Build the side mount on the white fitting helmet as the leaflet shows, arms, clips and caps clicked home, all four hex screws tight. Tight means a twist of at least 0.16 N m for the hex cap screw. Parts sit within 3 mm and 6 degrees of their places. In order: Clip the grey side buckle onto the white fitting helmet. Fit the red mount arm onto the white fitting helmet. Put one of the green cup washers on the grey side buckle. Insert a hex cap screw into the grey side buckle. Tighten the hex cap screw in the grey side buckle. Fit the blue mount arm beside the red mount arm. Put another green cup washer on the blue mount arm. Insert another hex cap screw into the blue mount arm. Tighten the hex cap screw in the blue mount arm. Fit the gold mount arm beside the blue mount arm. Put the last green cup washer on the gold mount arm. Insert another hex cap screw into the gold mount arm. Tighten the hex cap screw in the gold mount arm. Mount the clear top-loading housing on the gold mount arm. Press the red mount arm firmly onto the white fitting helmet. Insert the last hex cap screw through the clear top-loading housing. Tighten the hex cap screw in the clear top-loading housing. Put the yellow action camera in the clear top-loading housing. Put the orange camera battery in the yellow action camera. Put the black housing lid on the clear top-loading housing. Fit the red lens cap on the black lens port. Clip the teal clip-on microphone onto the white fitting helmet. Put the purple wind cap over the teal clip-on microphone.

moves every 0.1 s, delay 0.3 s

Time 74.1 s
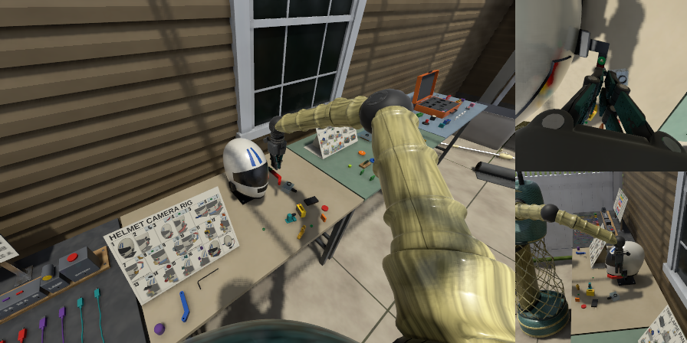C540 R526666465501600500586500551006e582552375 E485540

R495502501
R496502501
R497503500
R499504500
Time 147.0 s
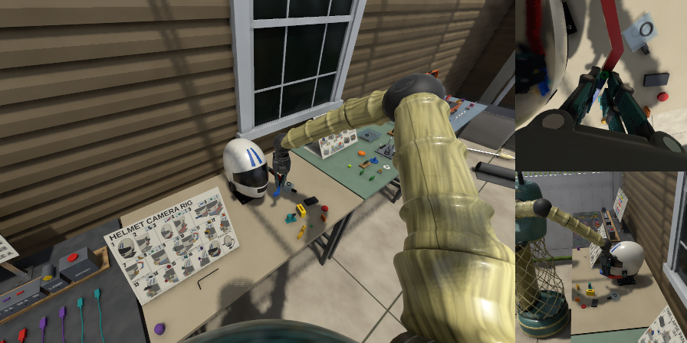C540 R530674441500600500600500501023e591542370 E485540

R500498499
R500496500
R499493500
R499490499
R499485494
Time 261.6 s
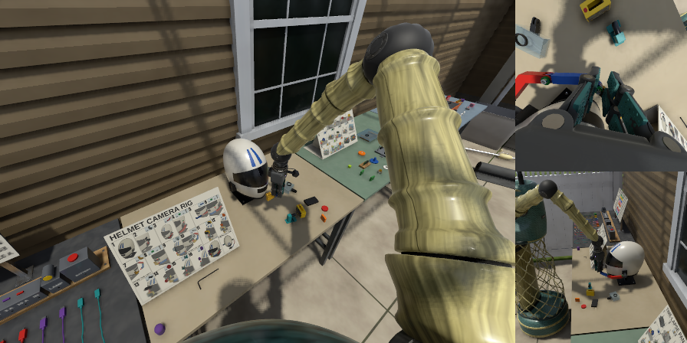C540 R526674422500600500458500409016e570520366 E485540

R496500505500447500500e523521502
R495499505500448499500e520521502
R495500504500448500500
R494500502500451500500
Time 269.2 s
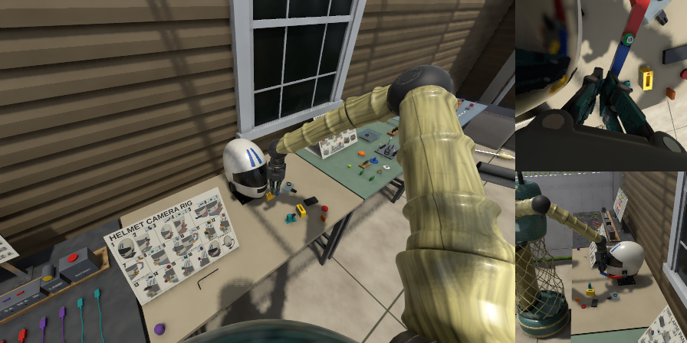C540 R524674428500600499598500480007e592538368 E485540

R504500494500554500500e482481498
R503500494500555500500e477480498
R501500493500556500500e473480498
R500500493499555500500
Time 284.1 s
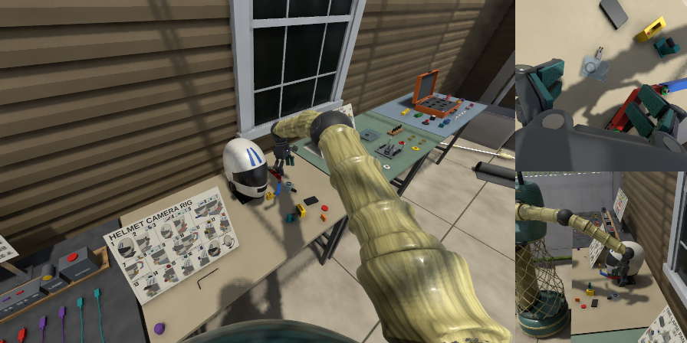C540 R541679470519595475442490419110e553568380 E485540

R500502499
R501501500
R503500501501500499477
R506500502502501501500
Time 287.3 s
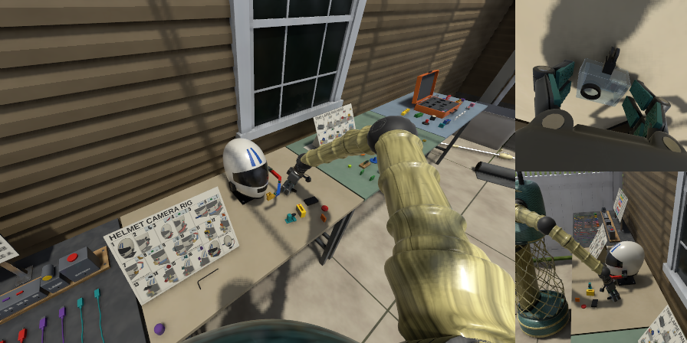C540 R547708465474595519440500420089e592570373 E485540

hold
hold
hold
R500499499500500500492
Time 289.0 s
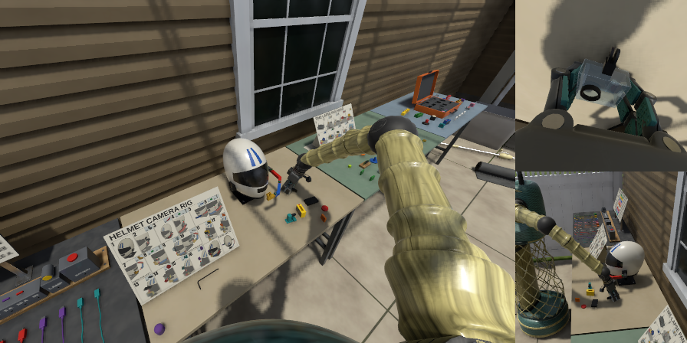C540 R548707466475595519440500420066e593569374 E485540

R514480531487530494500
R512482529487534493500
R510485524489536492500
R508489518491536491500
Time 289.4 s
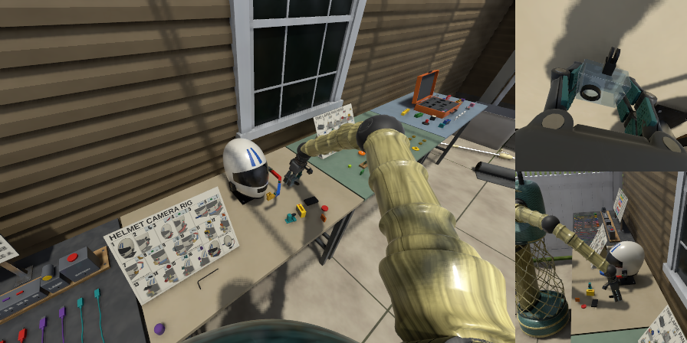C540 R554700475482598510421491439066e583570376 E485540

R507492512494536490500
R507495507496537490500
R507498502498537490500
R506501498500536490500
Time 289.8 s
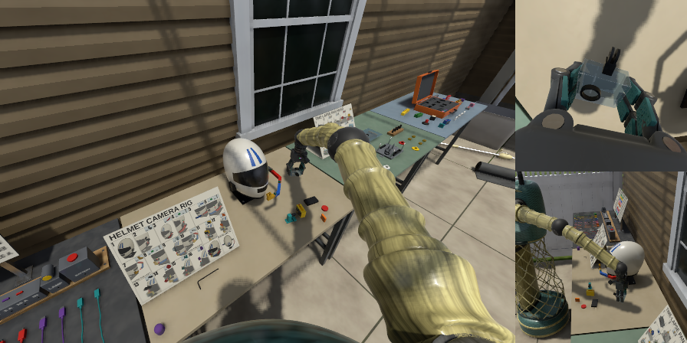C540 R559694485493600499402493483066e566583379 E485540

R507503494502536489500
R507506489503536490500
R507507486506536490500e499473503
R507508483507536490500
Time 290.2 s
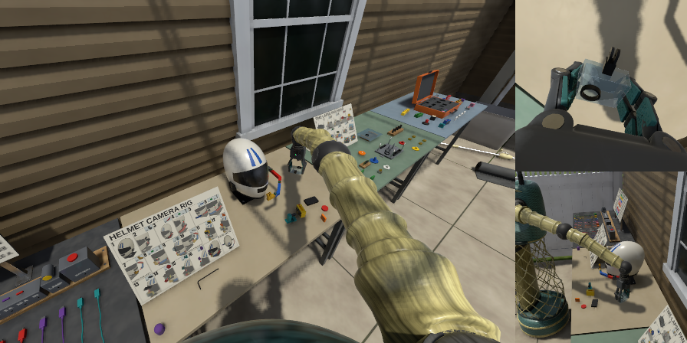C540 R563692488508599493411510544066e557592379 E485540

R508510479509536491500
R508512477510535492500
R507512477510532493500
R507514478509528493500
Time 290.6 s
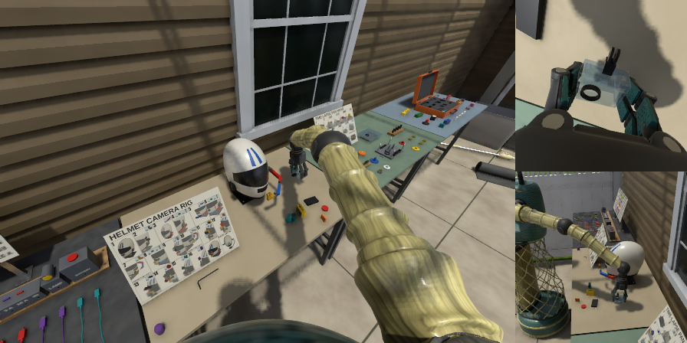C540 R566696482520598493450516585066e556582380 E485540

R505513484507521495500
R503512489505514497500
R501508494502507498500
R500505497
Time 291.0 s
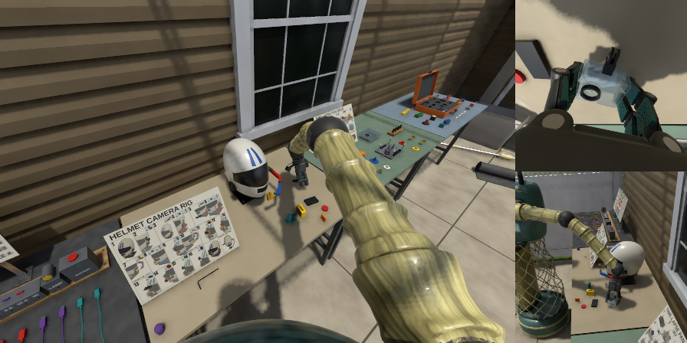C540 R569701473528596496493506600066e550572380 E485540

R500503499500501500500
R500500500
hold
hold
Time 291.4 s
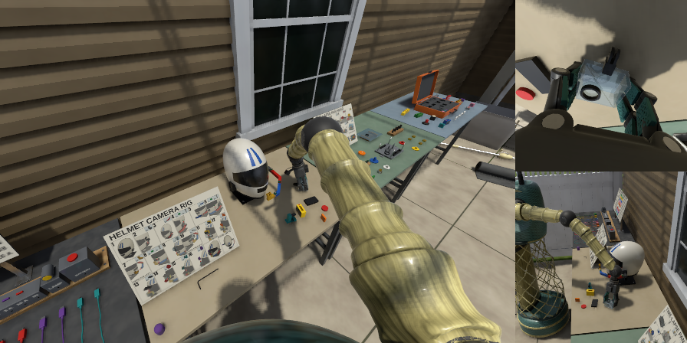C540 R570706469531595496511500599066e547573380 E485540

hold
R499500500
R499502500
R499503499
R500503499
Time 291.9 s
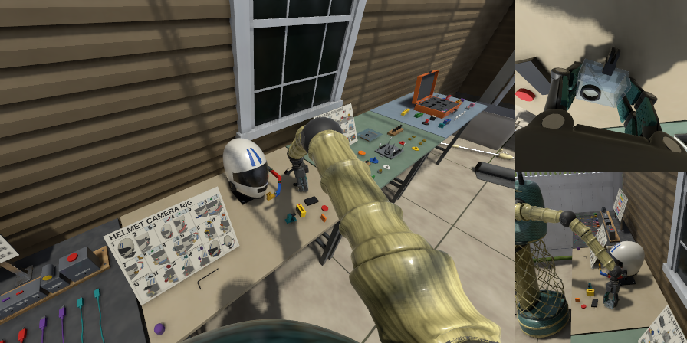C540 R571707469531595496512500599066e547573380 E485540

R500504500
R500499500
hold
hold
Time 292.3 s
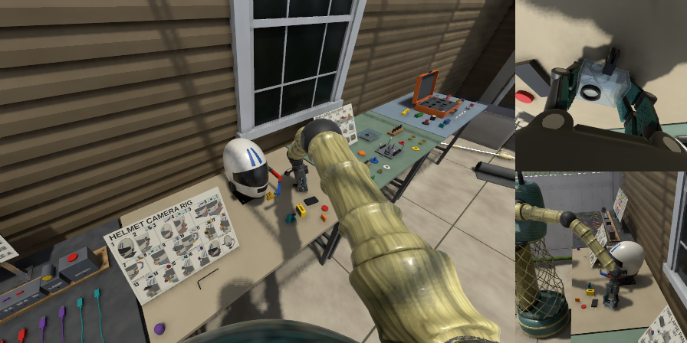C540 R570708469531595496512500599066e547574380 E485540

hold
hold
hold
R499499499500500500527
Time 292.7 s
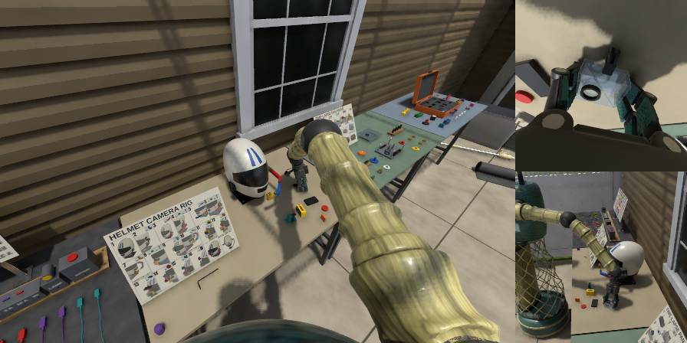C540 R571708469531595496512500599066e547574380 E485540

hold
R500499500
hold
hold
R500498500
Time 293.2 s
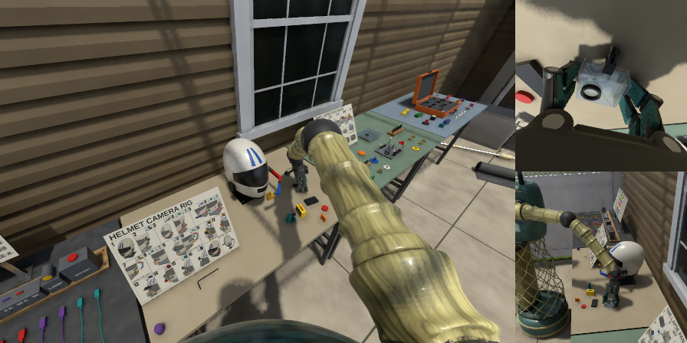C540 R570708469531595496512500599088e547574380 E485540

R500495500
R499491499
R499486499
R501482499500500502500
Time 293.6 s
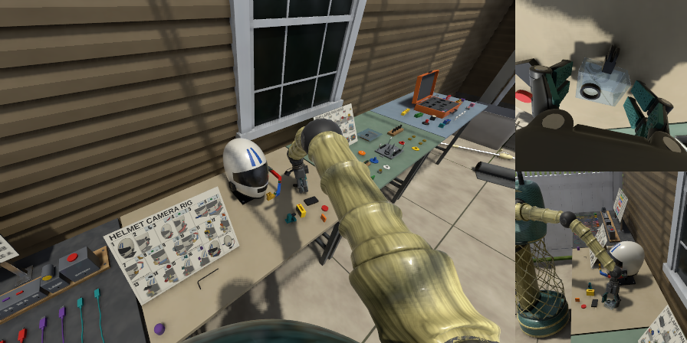C540 R571707469531595496512500599093e547574380 E485540

R503481499501500506500
R506482499501500513500
R508486498502500521500
R511490498503500529500e575484492
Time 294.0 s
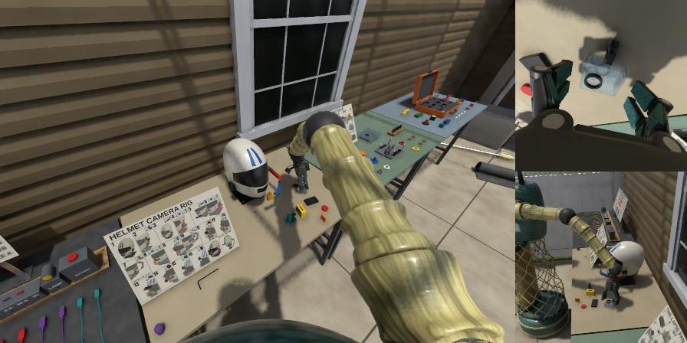C540 R571702469530595496512500599093e548569380 E485540

R512493498503500535500e579499489
R511495498503500536500e579513485
R509497499504500534500e574526483
R507497500504500526500e557528485
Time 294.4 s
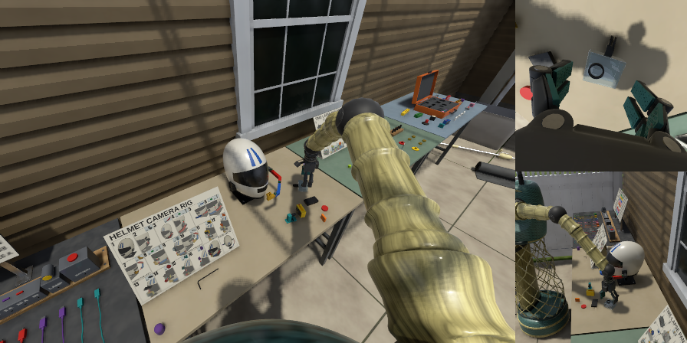C540 R574696468495600500512500599093e569559378 E485540

R506497500502500518500e536524489
R502498500501500511500
R501500499
hold
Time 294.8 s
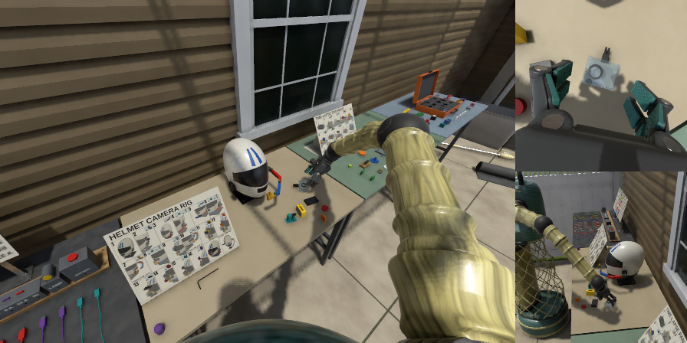C540 R577694468454588505511500599093e597567372 E485540

R498499499
hold
hold
hold
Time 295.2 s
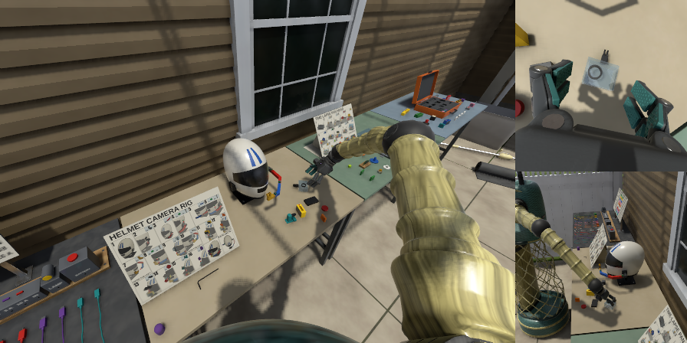C540 R578694468448585506511500599093e602571370 E485540

R499500500
hold
hold
hold
R498502500
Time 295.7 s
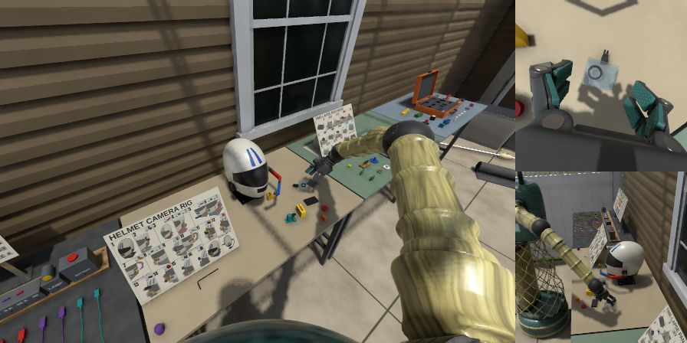C540 R578695468448585506512500599093e602571370 E485540

R496506500
R494511500501499500500
R493514500501499501500
R493517499
R494517499
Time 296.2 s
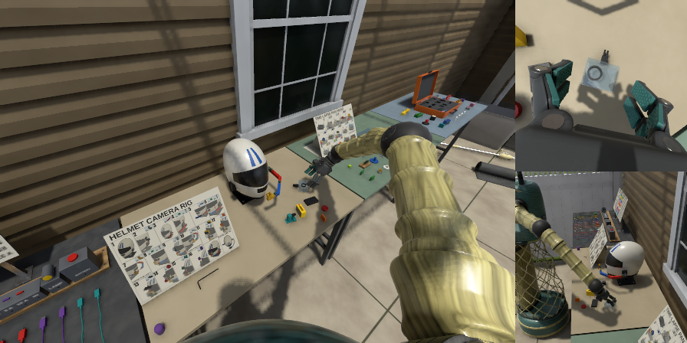C540 R577696468448585506512500599093e601573371 E485540

R494515500
R495512500
R497509500
R499505500
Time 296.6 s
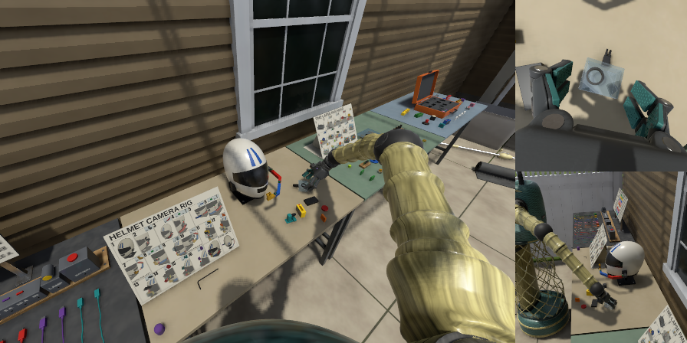C540 R575702468447585506511500599093e599579371 E485540

R499502499
hold
hold
R499499500500500500468
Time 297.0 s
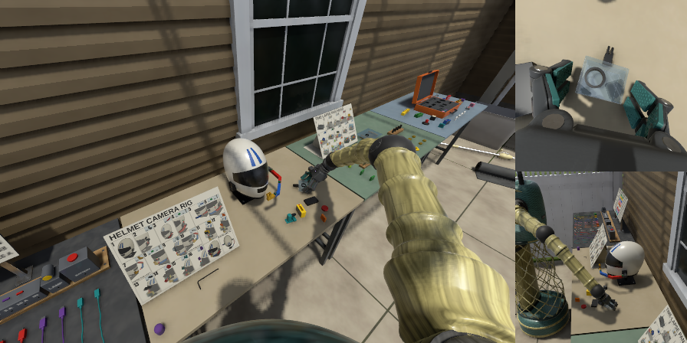C540 R573708469447585506511500599093e597583372 E485540

hold
hold
hold
hold
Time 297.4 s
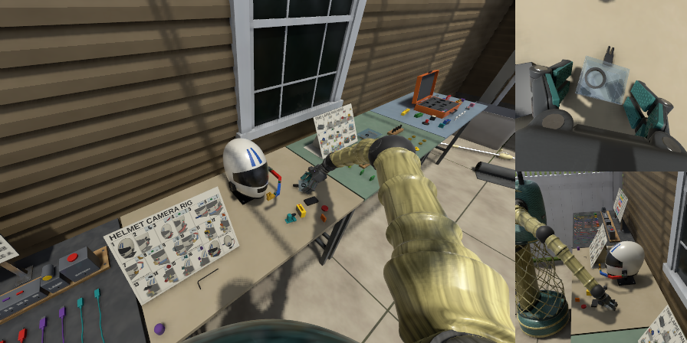C540 R573708469447585506511500599090e597583372 E485540

hold
R499500500500500500492
hold
hold
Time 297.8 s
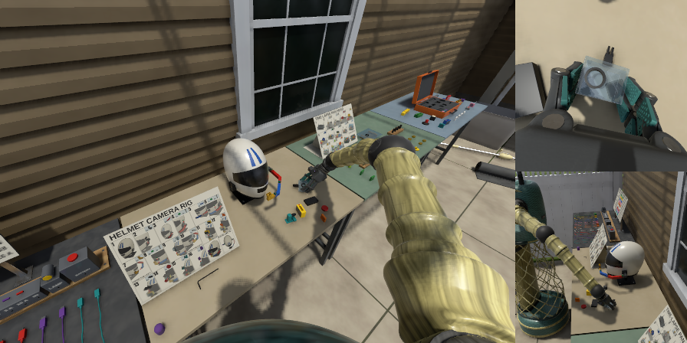C540 R573708469447585506511500599066e597583372 E485540

R500497499
R499493499501499500500
R498485498504497500500
R496478496507495500500
R493472490513490499500
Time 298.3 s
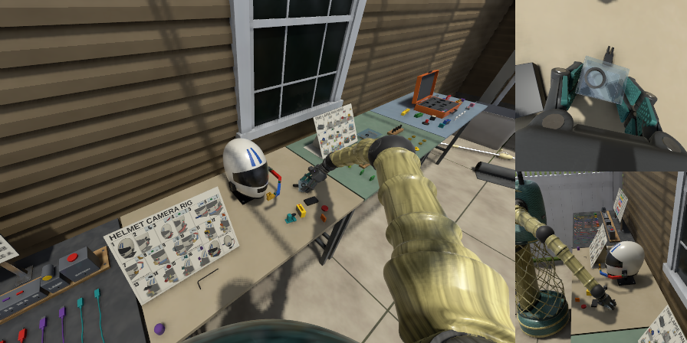C540 R573708468447585506511500599066e597583372 E485540

R488467486519485499500
R485464480524481498500
R482462475528478497500
R481461472529477496500
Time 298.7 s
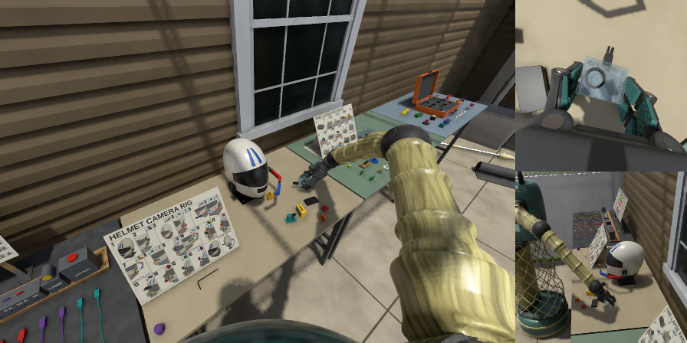C540 R572701467447584510504491600066e604571369 E485540

R480462470529477495500
R479463468529478493500
R478463466529478491500
R477465465529479489500
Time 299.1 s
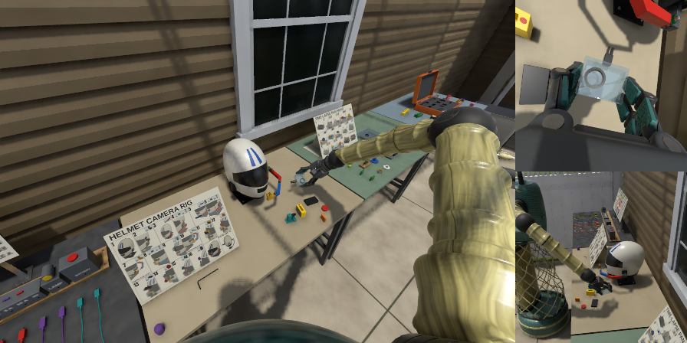C540 R563684456445579528471450582066e623556357 E485540

R475467465529479487500
R473470466529480485500
R470473467528481484500
R468477469527482483500e476459505
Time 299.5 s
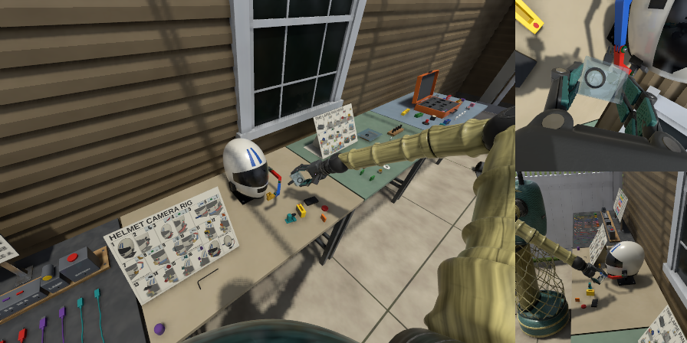C540 R554668442444570544441429538066e639549343 E485540

R465480472527482481500e459452515
R461486476526483479500e451460521
R459492479525484478500e450472523
R461497484522486479500e444476525
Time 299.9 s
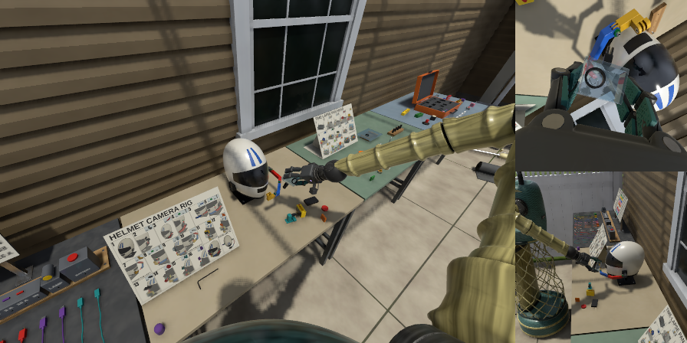C540 R541655427445561557421441487066e637534340 E485540

R466499489518489482500e437477525
R474501493513492487500e447483519
R481501495509495491500e463489512
R491500497e481495506
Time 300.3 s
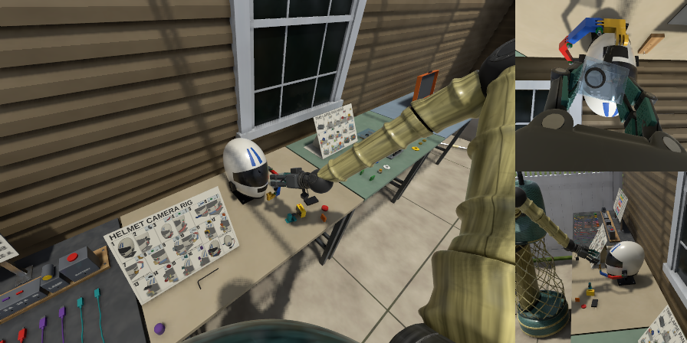C540 R526651419448556565415475453066e615519350 E485540

R498500499501499499500e494499502
Re501500500
hold
hold
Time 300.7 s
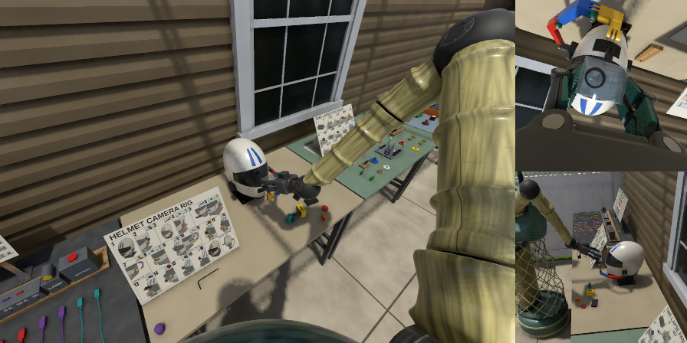C540 R516651416451553569418500442066e598514356 E485540

R500501500
R500503501
R501504501
R500504500
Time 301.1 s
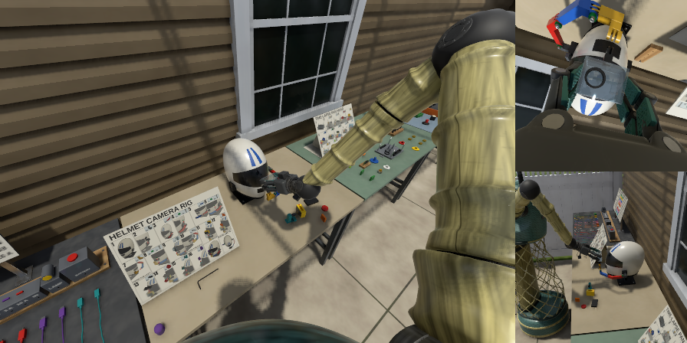C540 R516651416450553569419500442066e597515356 E485540

R499503499
R499502499
hold
hold
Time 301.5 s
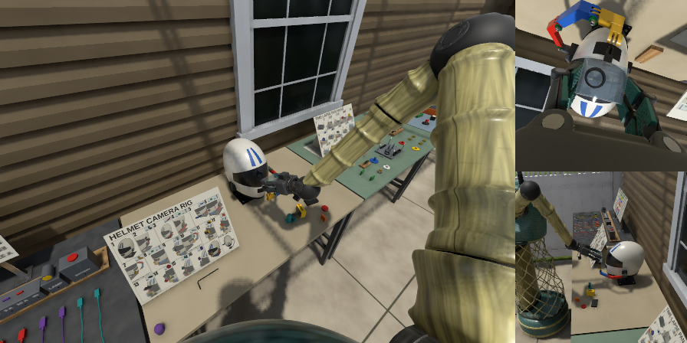C540 R516653416450553569419500442066e597516357 E485540

hold
hold
R500500500
R500502500
R499503500
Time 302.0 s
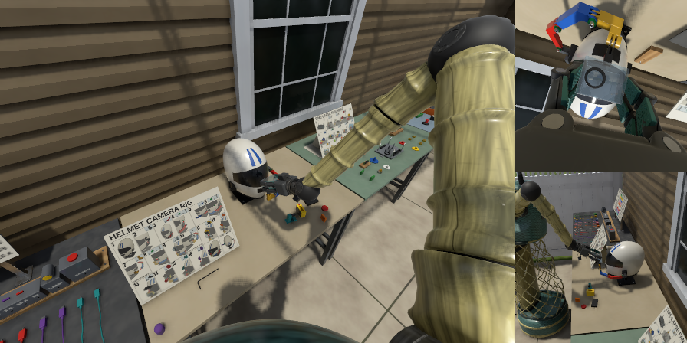C540 R516654416450553569419500442066e597517357 E485540

R499503500
R500502499
R500501499
hold
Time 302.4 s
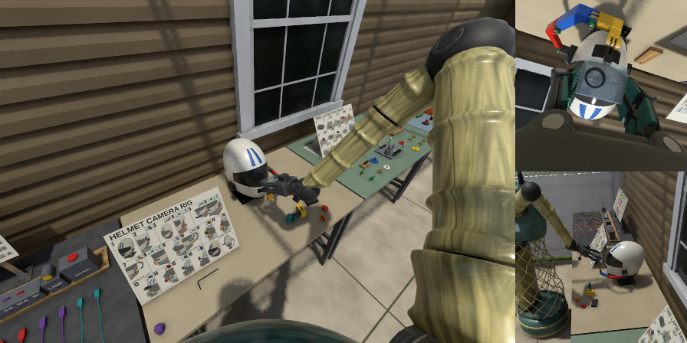C540 R516655417450553569419500442066e597517357 E485540

hold
R499503500
R499506500
R500507499
R500507499501501500500
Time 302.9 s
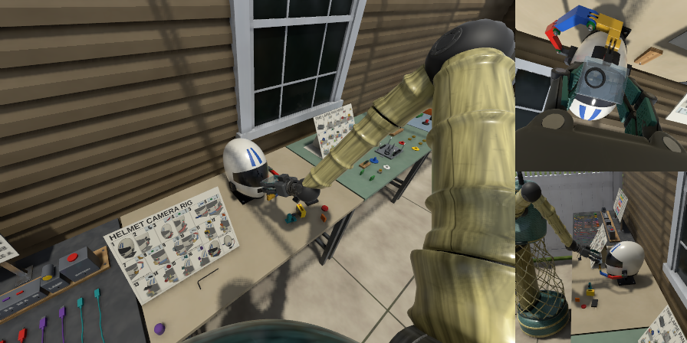C540 R516655416450553569419500442066e597518358 E485540

R499507499501501499500
R499507499501500499500
R499508499501500499500
R500508500
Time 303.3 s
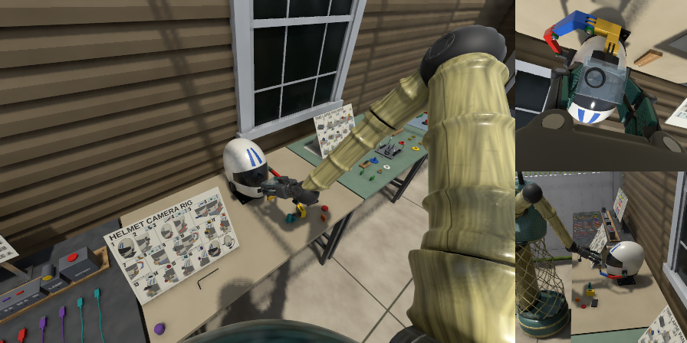C540 R516658416451553569419500442066e596521359 E485540

R500506501499500499500
hold
R501501501498500499500
R501497501
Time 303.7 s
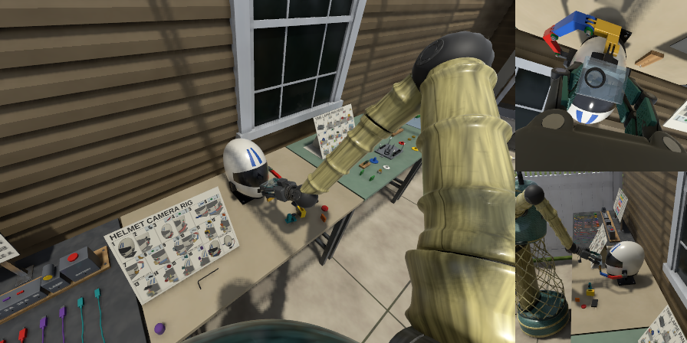C540 R516660416451551571418502442066e595523362 E485540

R502495502497500500500
R502493501
hold
R499497500
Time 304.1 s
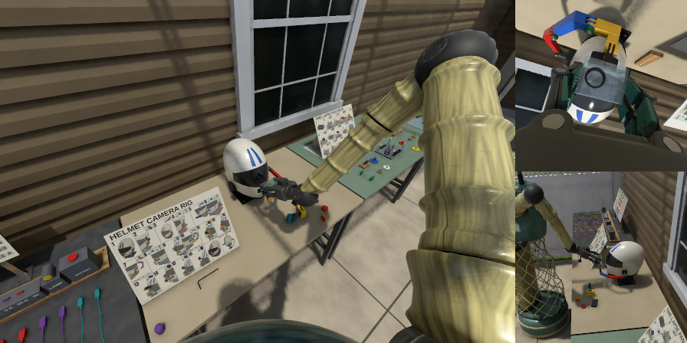C540 R516659416451551570419501442066e596521360 E485540

hold
hold
R500501500
R500503499
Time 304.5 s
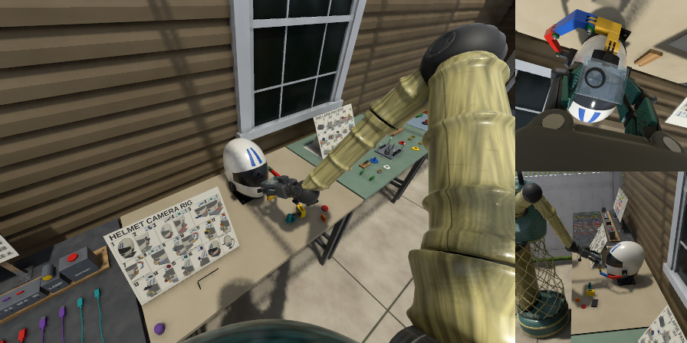C540 R516657416451553569419500442066e596519359 E485540

R499505499
R499506499501500499500
R499507499
R499509499501500499500
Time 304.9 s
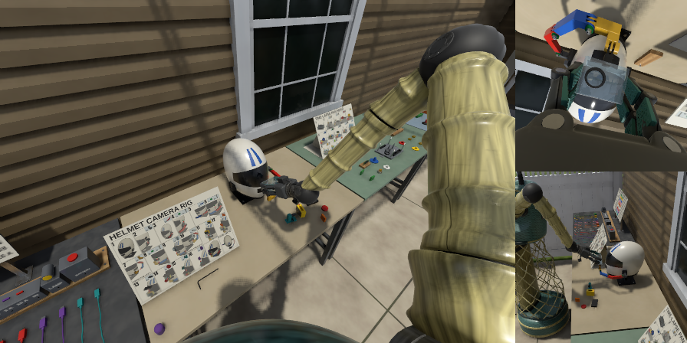C540 R516658416451553569419500442066e596520359 E485540

R500509500501500498500
R500509500
hold
R501506501
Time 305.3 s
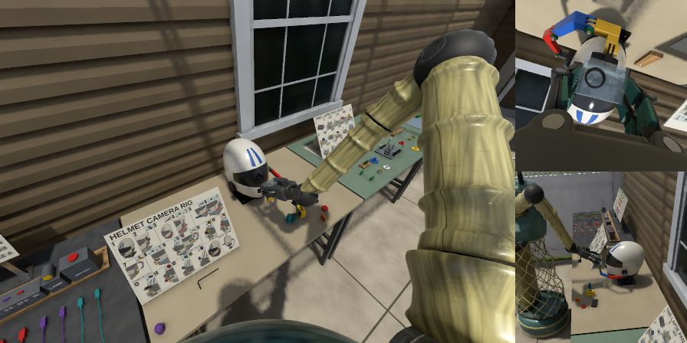C540 R516659416451552570419502442066e595522361 E485540

R501502502498500499500
R502497502497500500500
R502493502
R502492501498501500500
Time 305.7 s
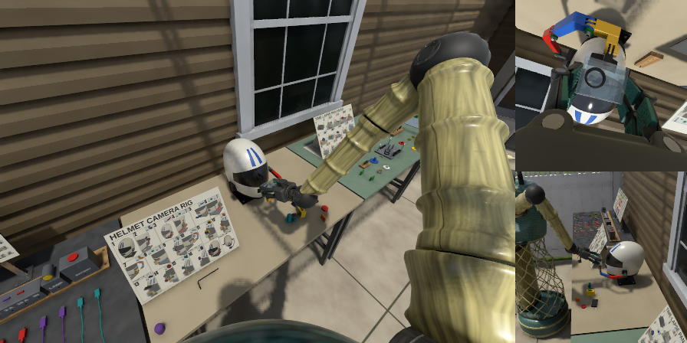C540 R516660416451551571419503442066e594523362 E485540

R500494500
hold
R499499500
hold
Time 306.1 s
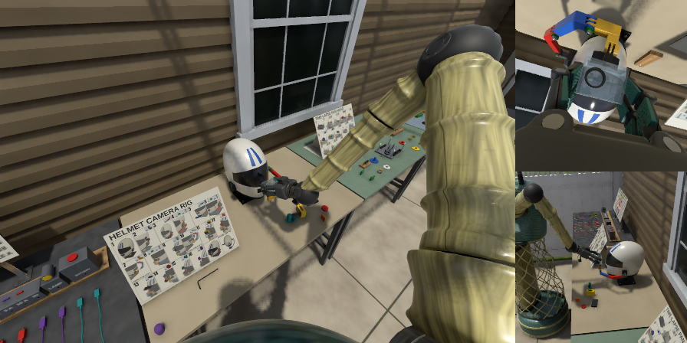C540 R516658416451553569418501442066e595519359 E485540

hold
hold
R499500499
R499502500
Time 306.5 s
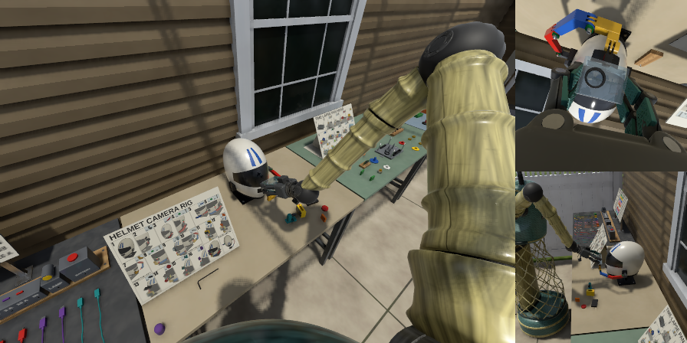C540 R516657416451553569418500442066e595519359 E485540

R499504500
R499506499501500500500
R499506499e501508503
R499506499501500499500e501507503
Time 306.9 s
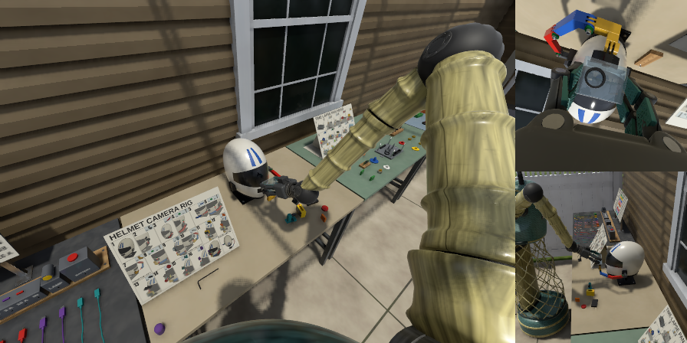C540 R516658416451553569418500442066e595519359 E485540

R500508499501500498500e495507505
R500510499501500498500e493506506
R500510500e494505504
R501510500500500499500e495505504
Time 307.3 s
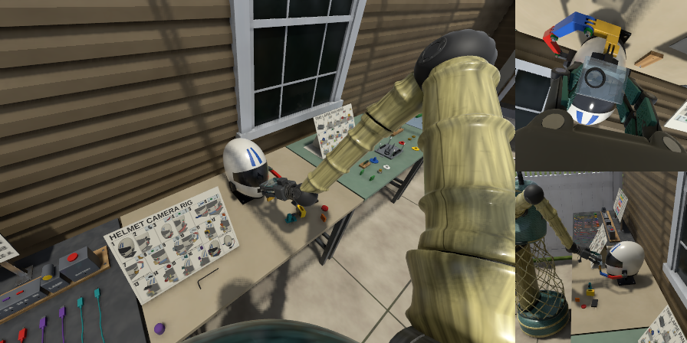C540 R516659416451552570418502442066e595522361 E485540

hold
R501508501
R502503502497500499500
R502497502496500500500
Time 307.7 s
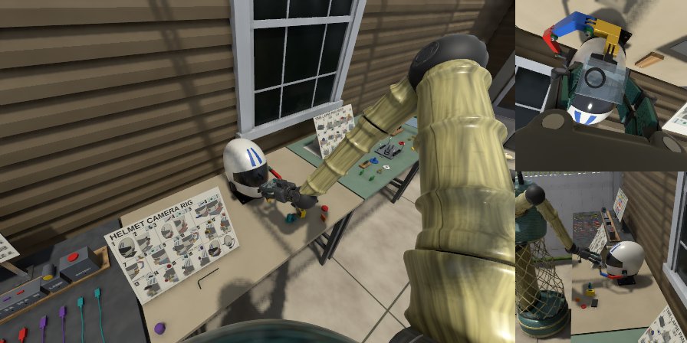C540 R516661416452550572418504442066e594523363 E485540

R502493502496500501500
R502491502
R501492501499500500500
hold
